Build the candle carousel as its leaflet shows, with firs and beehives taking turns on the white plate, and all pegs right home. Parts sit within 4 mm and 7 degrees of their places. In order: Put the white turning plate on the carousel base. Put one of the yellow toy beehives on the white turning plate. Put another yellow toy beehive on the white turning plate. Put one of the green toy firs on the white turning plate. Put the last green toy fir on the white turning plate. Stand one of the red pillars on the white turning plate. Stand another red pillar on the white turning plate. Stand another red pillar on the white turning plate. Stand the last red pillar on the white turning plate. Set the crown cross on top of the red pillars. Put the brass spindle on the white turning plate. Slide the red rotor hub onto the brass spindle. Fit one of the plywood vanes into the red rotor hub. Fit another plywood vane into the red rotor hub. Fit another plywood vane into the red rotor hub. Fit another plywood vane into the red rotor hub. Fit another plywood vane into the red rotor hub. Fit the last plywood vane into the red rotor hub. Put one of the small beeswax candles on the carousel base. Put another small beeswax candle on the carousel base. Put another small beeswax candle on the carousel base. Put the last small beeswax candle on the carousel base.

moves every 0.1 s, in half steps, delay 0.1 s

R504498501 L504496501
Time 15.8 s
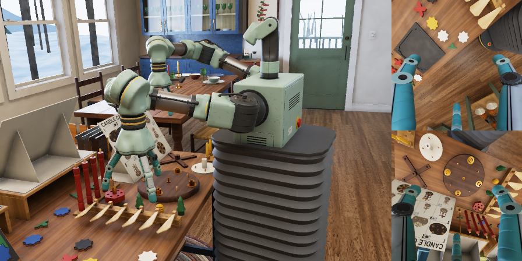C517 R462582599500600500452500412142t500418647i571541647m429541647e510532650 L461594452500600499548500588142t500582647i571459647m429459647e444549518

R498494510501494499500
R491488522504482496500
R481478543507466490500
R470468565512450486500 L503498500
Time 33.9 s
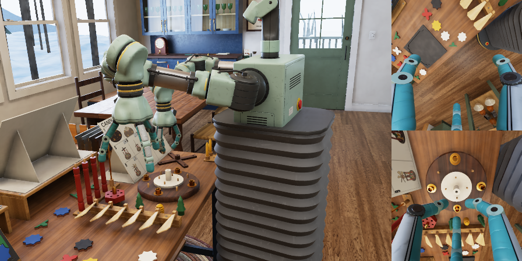C517 R466617588501600500563499423038t500473647i523514647m477513647e501546648 L461574452500600499548500588142t500582647i571459647m429459647e444530518

R504470501
hold
R503496500
L503496500
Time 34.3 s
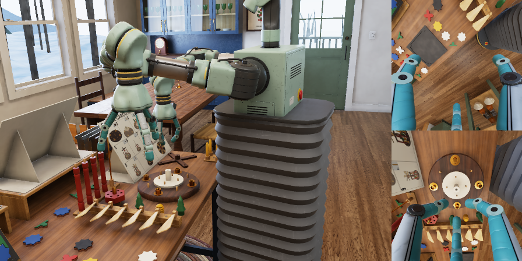C517 R466612588501600500563499423038t500473647i523514647m477513647e501540648 L461569452500600499548500588142t500582647i571459647m429459647e444523518

hold
hold
hold
B500499500
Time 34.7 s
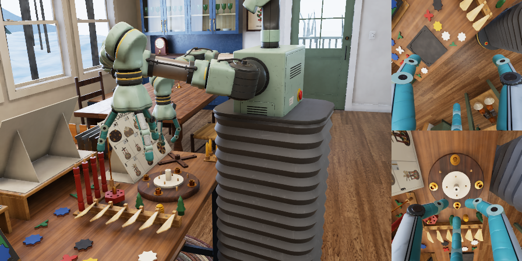C517 R466612588501600500563499423038t500473647i523514647m477513647e501540647 L461569452500600499548500588142t500582647i571459647m429459647e444524518

B498493502
B495485504
B492475507
B490466508
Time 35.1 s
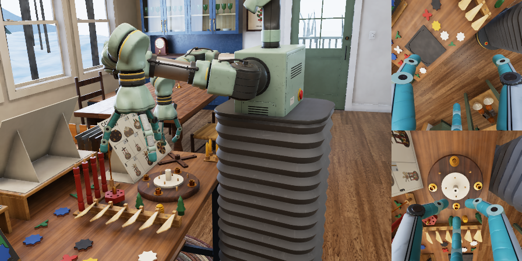C517 R468612589502600500564499423038t500473647i523514647m477513647e503540649 L464569453501600500547500588142t500582647i571459647m429459647e446523519

B488456511
B485449512
B483443514
B482438516
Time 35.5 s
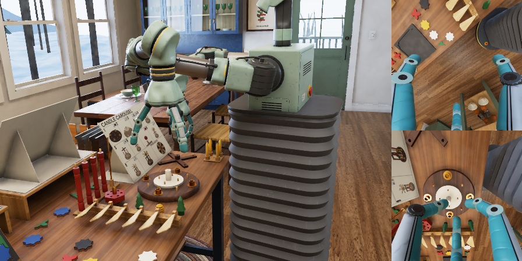C517 R481612600501600500566499425038t500473647i523514647m477513647e512540660 L482568465500600499544500590142t500582647i571459647m429459647e459523528

B481433517
B480430518
L503496503 B480429518
B480429518
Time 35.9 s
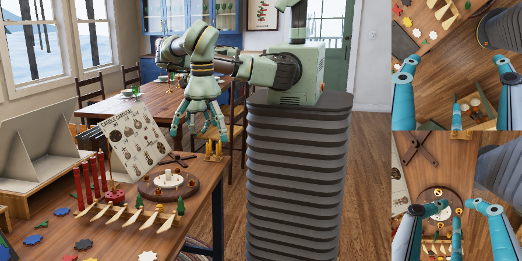C517 R499612616501600500570499428038t500473647i523514647m477513647e527540677 L506569480500600500540500592142t500582647i571459647m429459647e480523543

B480430517
B480432517
B482436516
B483442514
